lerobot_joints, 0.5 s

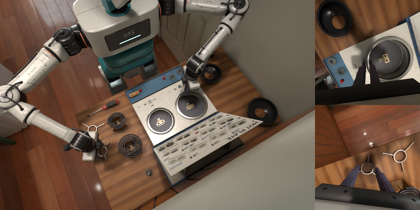R joints 93 65 -114 100 -93 68 -27, 436 -367 819, 0 0 -100, -89 46 0, 60. L joints 98 51 -115 123 84 -72 -32, 366 206 858, 0 0 -100, 97 -24 0, 13. Torso joints 366. Base. Camera 710 -153 1809, -34 16 -93, 47 88 -1
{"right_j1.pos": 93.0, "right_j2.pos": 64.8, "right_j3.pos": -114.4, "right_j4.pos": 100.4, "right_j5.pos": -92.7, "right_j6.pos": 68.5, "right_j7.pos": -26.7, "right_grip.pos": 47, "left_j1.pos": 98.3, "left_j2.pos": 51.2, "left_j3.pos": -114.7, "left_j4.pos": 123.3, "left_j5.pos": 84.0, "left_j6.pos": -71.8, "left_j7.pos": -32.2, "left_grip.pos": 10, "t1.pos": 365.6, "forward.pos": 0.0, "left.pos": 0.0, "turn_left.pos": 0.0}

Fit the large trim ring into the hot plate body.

{"right_j1.pos": 93.0, "right_j2.pos": 64.8, "right_j3.pos": -114.4, "right_j4.pos": 100.4, "right_j5.pos": -92.7, "right_j6.pos": 68.5, "right_j7.pos": -26.7, "right_grip.pos": 47, "left_j1.pos": 98.2, "left_j2.pos": 50.9, "left_j3.pos": -114.8, "left_j4.pos": 123.5, "left_j5.pos": 83.3, "left_j6.pos": -71.9, "left_j7.pos": -32.0, "left_grip.pos": 22, "t1.pos": 365.5, "forward.pos": -0.1, "left.pos": 0.0, "turn_left.pos": 0.0}
